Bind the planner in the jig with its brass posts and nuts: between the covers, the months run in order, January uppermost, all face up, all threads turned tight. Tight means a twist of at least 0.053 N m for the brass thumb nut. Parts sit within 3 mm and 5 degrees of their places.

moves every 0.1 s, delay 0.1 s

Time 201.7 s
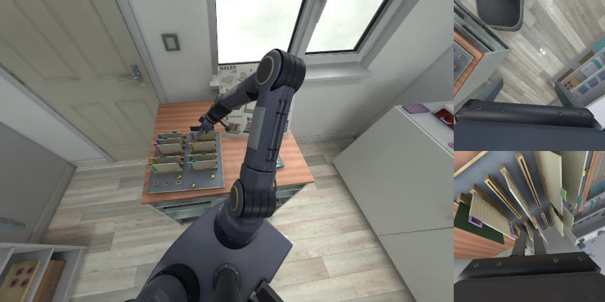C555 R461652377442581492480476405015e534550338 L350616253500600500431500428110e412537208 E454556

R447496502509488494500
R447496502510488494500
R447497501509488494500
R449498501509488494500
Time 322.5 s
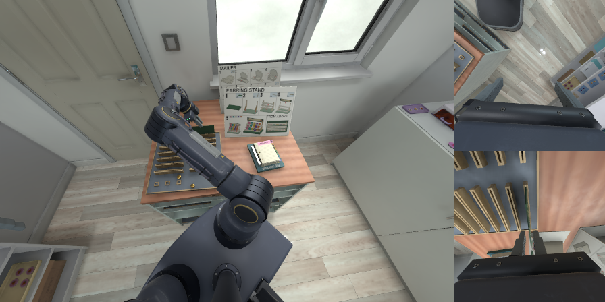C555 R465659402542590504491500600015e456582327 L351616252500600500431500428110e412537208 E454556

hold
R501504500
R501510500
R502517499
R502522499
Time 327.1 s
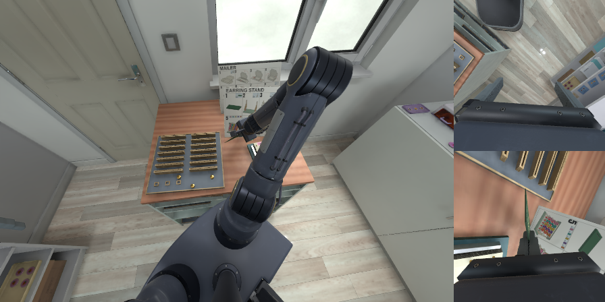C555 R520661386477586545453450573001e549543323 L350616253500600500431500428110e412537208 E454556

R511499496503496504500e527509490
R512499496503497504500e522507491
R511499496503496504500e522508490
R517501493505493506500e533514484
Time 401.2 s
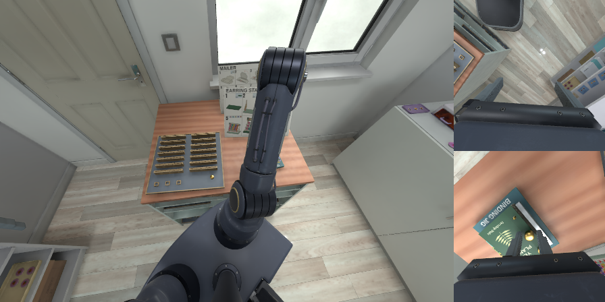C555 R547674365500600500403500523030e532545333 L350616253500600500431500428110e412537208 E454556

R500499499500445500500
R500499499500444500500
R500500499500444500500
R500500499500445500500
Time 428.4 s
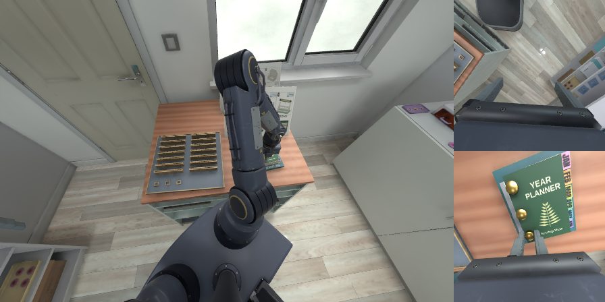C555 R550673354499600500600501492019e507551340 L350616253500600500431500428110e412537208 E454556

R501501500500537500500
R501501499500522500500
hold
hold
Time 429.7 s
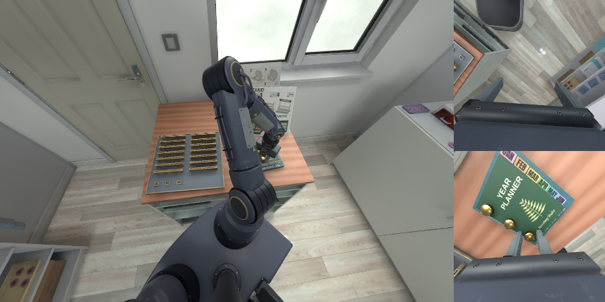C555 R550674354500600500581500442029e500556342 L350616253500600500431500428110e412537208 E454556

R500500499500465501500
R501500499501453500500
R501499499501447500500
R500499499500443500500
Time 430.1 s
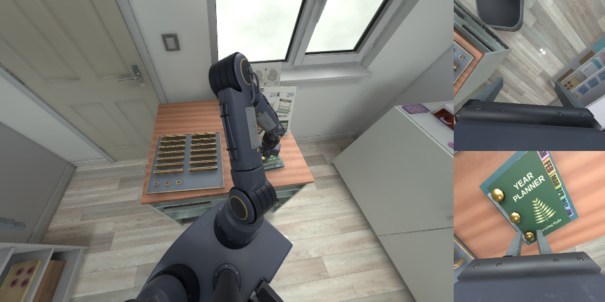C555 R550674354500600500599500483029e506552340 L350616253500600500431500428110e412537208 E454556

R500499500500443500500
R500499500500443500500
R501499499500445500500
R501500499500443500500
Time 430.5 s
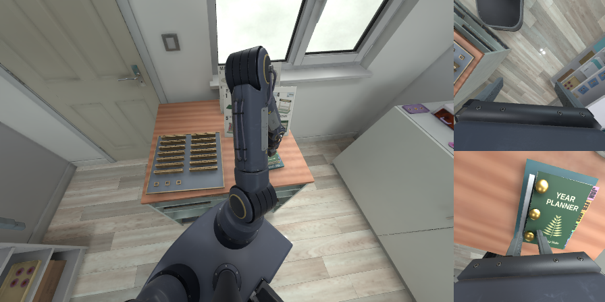C555 R550673354500600500579500561029e516547336 L350616253500600500431500428110e412537208 E454556

R501500499500444500500
R500499499500445500500
R500499499500444501500
R500499499500444501500
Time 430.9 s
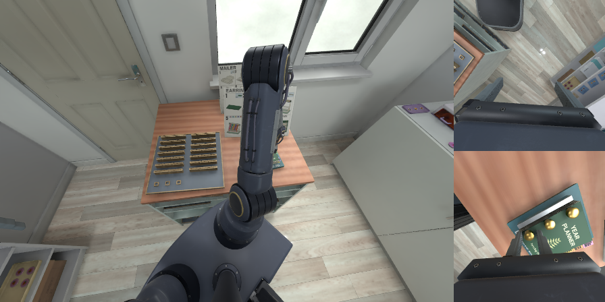C555 R550673354500600500509500600029e524544333 L350616253500600500431500428110e412537208 E454556

R501500499500444500500
R501500499500443500500
R501499499500444500500
R500499499500444500500
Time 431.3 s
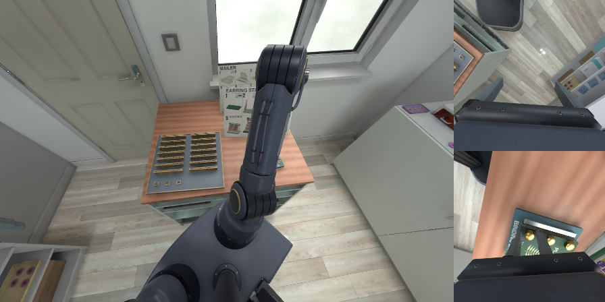C555 R550673354500600500433500574029e532543330 L350616253500600500431500428110e412537208 E454556

R500499499500444500500
R500500499500445500500
R501500500500444500500
R501499499500443500500
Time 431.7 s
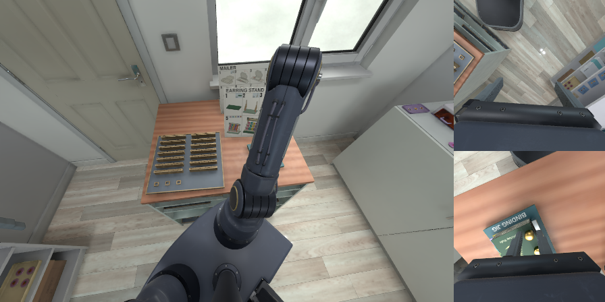C555 R550673354500600500400500502029e537542328 L350616253500600500431500428110e412537208 E454556

R500499499500444500500
R500500499500444500500
R500500499500445500500
R501499499500444501500
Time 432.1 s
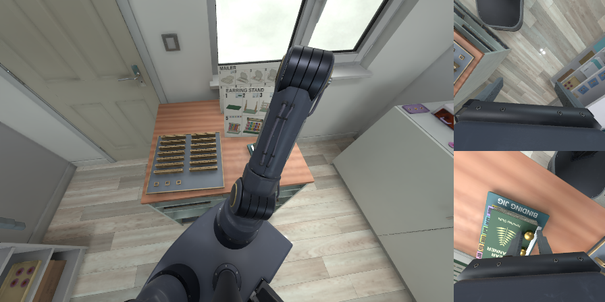C555 R550673354501600500431500427029e542542326 L350616253500600500431500428110e412537208 E454556

R501499499500443501500
R501499500500444500500
R500499499500444500500
R500499499500444500500
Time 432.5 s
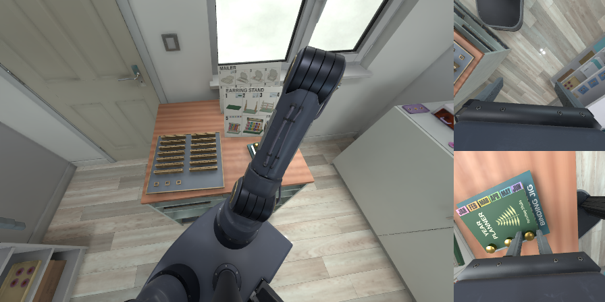C555 R550673354500600500506500400029e546542324 L350616253500600500431500428110e411538208 E454556

R500500499501444500500
R500500499501444501500
R500500499500448501500
R501499499500457500500
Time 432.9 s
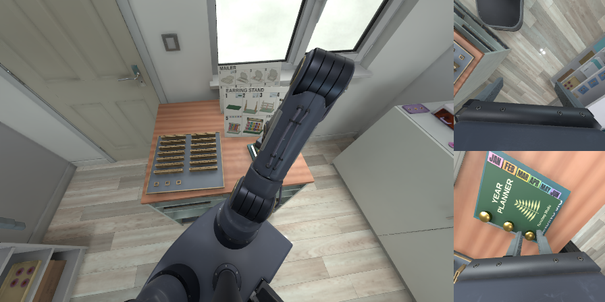C555 R550673354500600500570500429029e549543322 L350616253500600500431500428110e411538208 E454556

R500499499500471500500
R500499499500487500500
hold
hold
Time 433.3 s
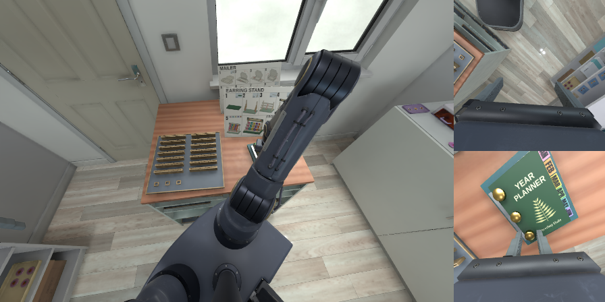C555 R550673354500600500597500476029e551543322 L350616253500600500431500428110e411538208 E454556

R501500499500500500470
hold
hold
R500499499
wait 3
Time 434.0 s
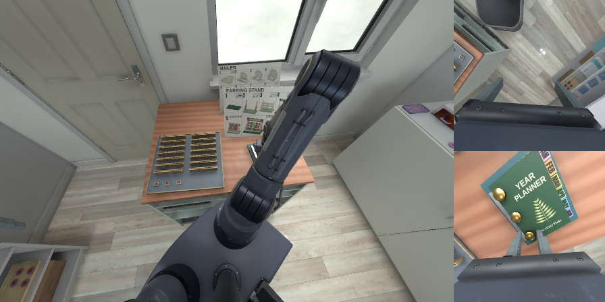C555 R550673354500600500597500476027e551543322 L350616253500600500431500428110e411538208 E454556

hold
hold
hold
R501499499500514500506
R501500499500529500500
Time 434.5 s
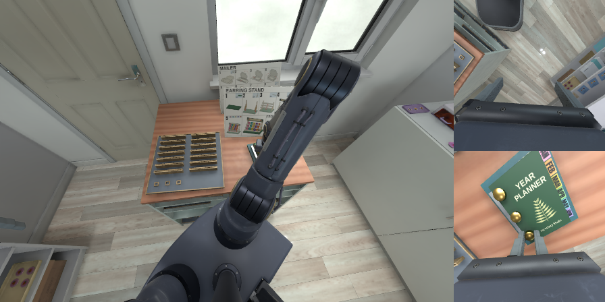C555 R550673354500600500597500474019e551543322 L350616253500600500431500428110e411538208 E454556

R501500499500543500500
R501500499500551500500
R501500499500555500500
R500500499500556499500
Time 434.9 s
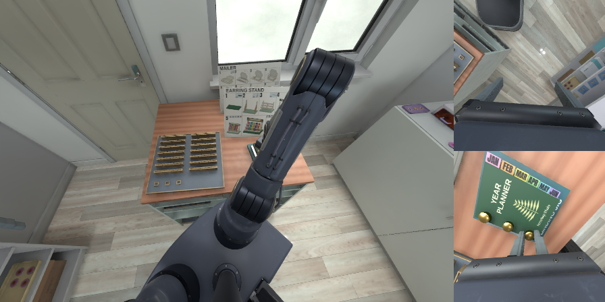C555 R550673354499600500561500421019e549543323 L350616253500600500431500428110e411538208 E454556

R500500499500557499500
R501500499500556500500
R501500499500556500500
R501500499500557500500
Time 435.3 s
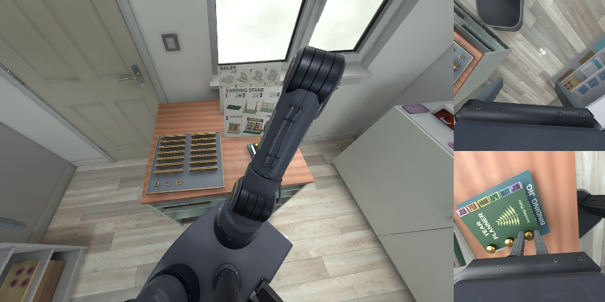C555 R550673354500600500494500400019e545542324 L350616253500600500431500428110e412538208 E454556

R500500499500556500500
R500500499500556500500
R500500499500556500500
R501500499500555500500
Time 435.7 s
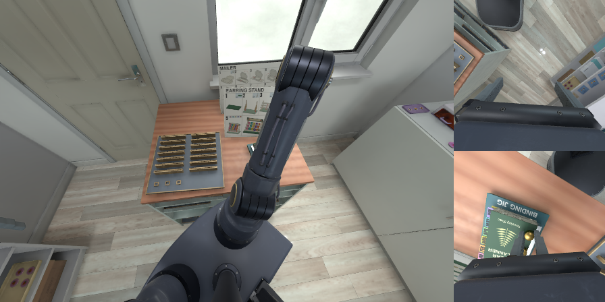C555 R550673354501600500416501445019e541542326 L350616253500600500431500428110e412537208 E454556

R501500499500557500500
R500500499500556500500e485501507
R500500499500556500500
R500500499500556500500
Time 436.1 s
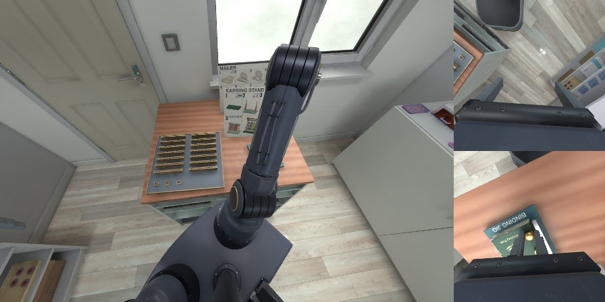C555 R550673354501600500403501524019e536542328 L350616253500600500431500428110e412538208 E454556

R501500499500555501500
R501500499500556501500
R500500499500556500500
R500500499500557499500
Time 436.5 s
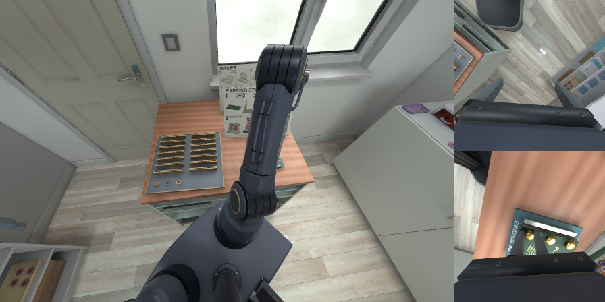C555 R550673354500600500452500587019e531543330 L350616253500600500431500428110e412537208 E454556

R500500499500556500500
R501500500500556500500
R501500500500557500500
R501500500500557500500
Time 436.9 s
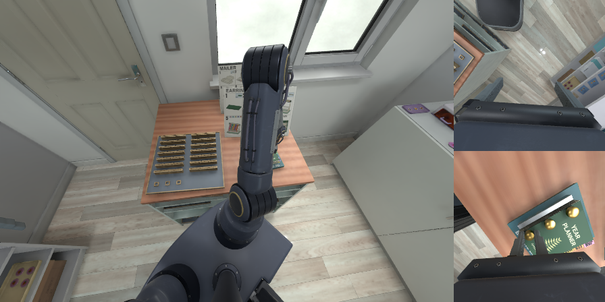C555 R550673354500600499531501595019e524544333 L350616253500600500431500428110e412537208 E454556

R501500499500557500500
R501500499500557499500
R501500499500556499500
R501500500500555499500
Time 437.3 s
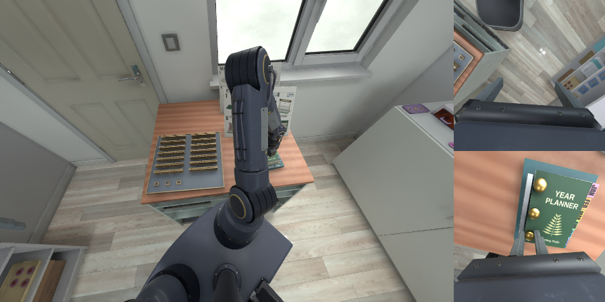C555 R550673354499600499591501541019e515547337 L350616253500600500431500428110e412537208 E454556

R501500500500556499500
R501500499500556499500
R501500499501547500500
R501500499501536500500
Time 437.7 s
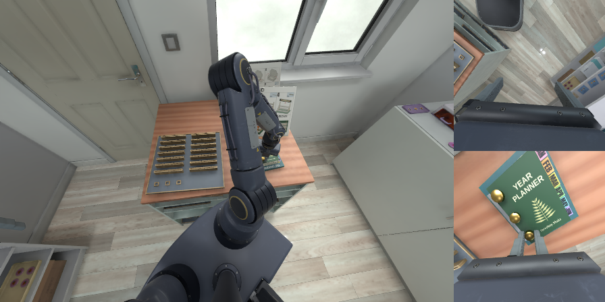C555 R550673354500600500593500464019e505553341 L350616253500600500431500428110e412537208 E454556

R501500499500521500500
hold
hold
hold
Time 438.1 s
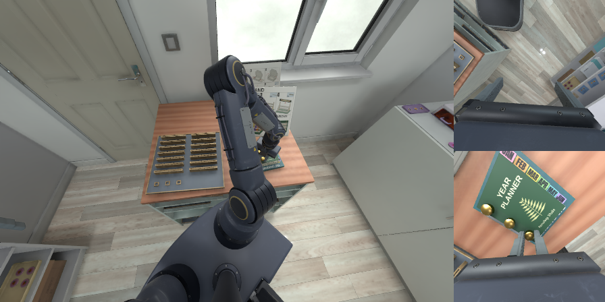C555 R550673354499600500581501441019e502555342 L350616253500600500431500428110e412537208 E454556

hold
R501500499500500499510
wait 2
R501500500500500500500
Re496503501
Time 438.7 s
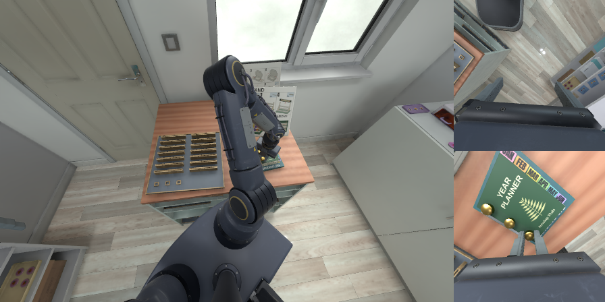C555 R550673354500600500581500441019e501555342 L350616253500600500431500428110e412537208 E454556

R500499499
R500499499500498500500
R500499499500486500500
R500500499500472500500
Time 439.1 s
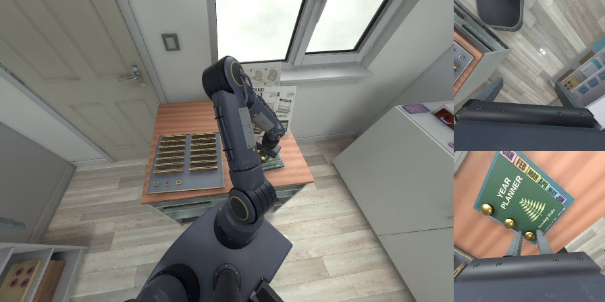C555 R550673354500600500581500442029e501555342 L350616253500600500431500428110e412537208 E454556

R500500499500458500500
R501500499500449500500
R501499499500444500500
R501499499500444500500
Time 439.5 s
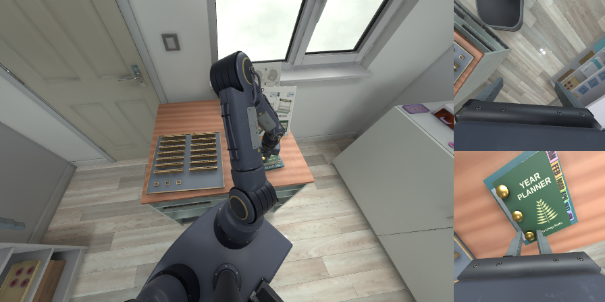C555 R550673354500600500599500484029e507551339 L350616253500600500431500428110e412537208 E454556

R500499499500443501500
R500499499500444501500
R501500500500445500500
R501500500500444500500
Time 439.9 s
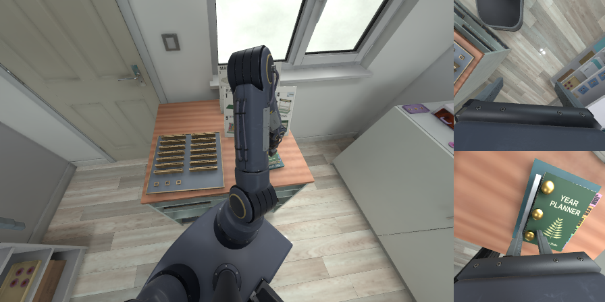C555 R550673354499600500573500569029e517546336 L350616253500600500431500428110e412537208 E454556

R500499499500443500500
R500499499500444500500
R500500499500443500500
R501500499500443500500
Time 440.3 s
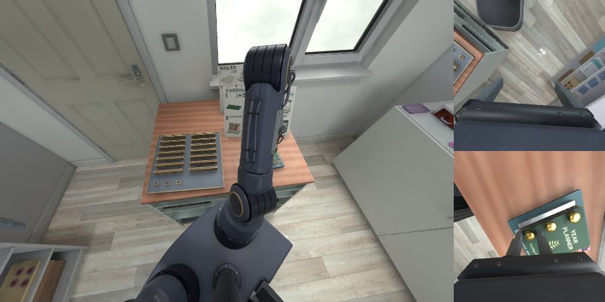C555 R550673354500600500509500600029e525544332 L350616253500600500431500428110e412537208 E454556

R501499499500444501500
R500499499500445501500
R500499499500444500500
R500500499500444500500
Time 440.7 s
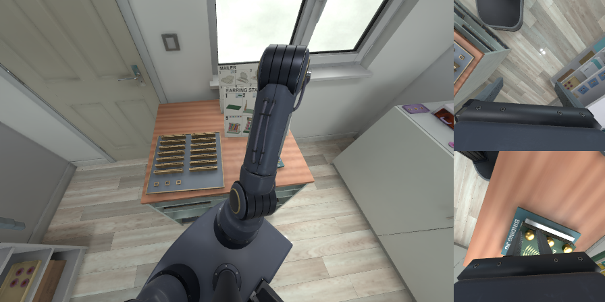C555 R550673354500600500433500574029e532542329 L350616253500600500431500428110e412537208 E454556

R500500499500444500500
R501499500500443500500
R501499499500445500500
R501500499500443500500
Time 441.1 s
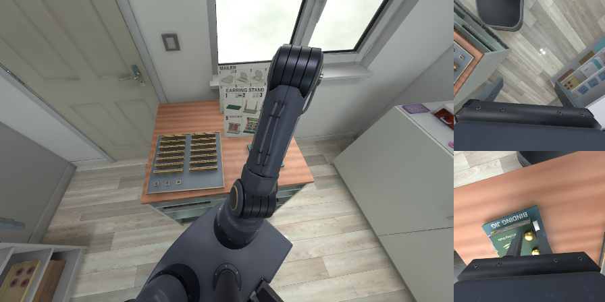C555 R550673354500600500400500492029e538542327 L350616253500600500431500428110e412537208 E454556

R500500499500445500500
R500499499500445500500
R500499499500443501500
R501499499500443501500
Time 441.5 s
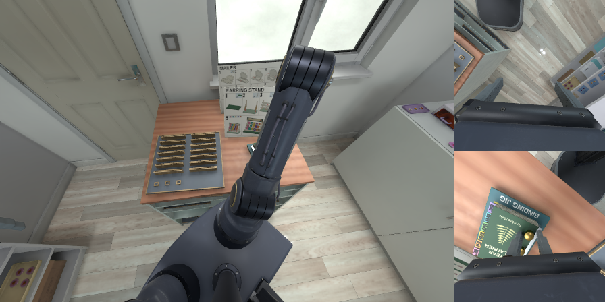C555 R550673354501600500438500422029e542542325 L350616253500600500431500428110e412537208 E454556

R501500500500443500500
R500500500501443500500
R500500499500444500500
R501499499500444500500
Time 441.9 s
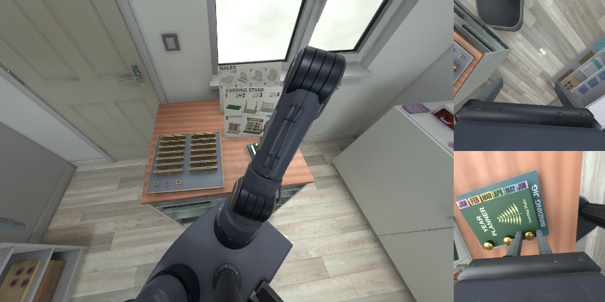C555 R550673354500600500516500401029e546543324 L350616253500600500431500428110e412537208 E454556

R500499499500444500500
R500499499500445501500
R500499499500453501500
R501500499501463500500
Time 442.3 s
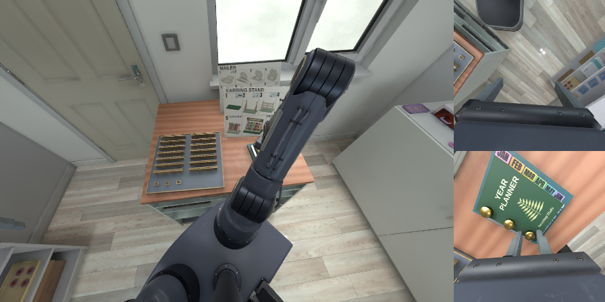C555 R550673354500600500583500444029e550543322 L350616253500600500431500428110e412537208 E454556

R501500499501478500500
hold
hold
hold
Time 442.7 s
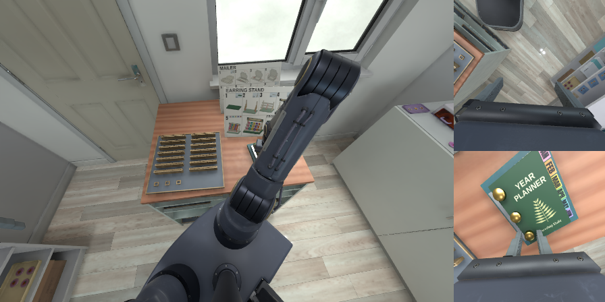C555 R550673354500600500597500476029e551543322 L350616253500600500431500428110e411538208 E454556

R500499499500500500470
hold
hold
hold
hold
